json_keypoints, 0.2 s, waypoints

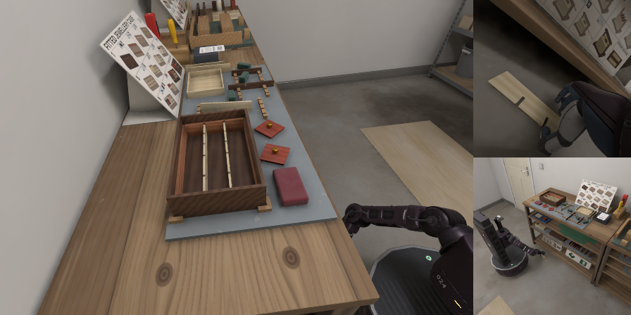R 418 -272 17, 1 0 -100, 93 -36 0, 31, tips 13 9 91, 13 70 91, 5 37 62, -9 34 55, -18 33 49. Base. Camera 718 175 1319, -5 -73 -68, -99 14 -7
{"arm": {"points": [417.5, -272.2, 136.9, 394.2, -262.8, 16.8, 442.2, -281.1, 17.0], "thumb": [13.0, 9.2, 90.9], "index": [12.8, 69.6, 91.3], "middle": [5.3, 36.7, 62.1], "ring": [-8.5, 34.0, 54.7], "little": [-18.0, 32.9, 48.6]}, "base": [0.0, 0.0, 0.000]}

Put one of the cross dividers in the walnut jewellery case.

{"arm": {"points": [426.2, -251.3, 138.3, 403.0, -242.0, 18.1, 450.9, -260.3, 18.4], "thumb": [13.1, 9.2, 90.8], "index": [12.7, 69.9, 91.2], "middle": [5.3, 36.8, 61.9], "ring": [-8.6, 34.1, 54.9], "little": [-17.9, 32.9, 49.5]}}
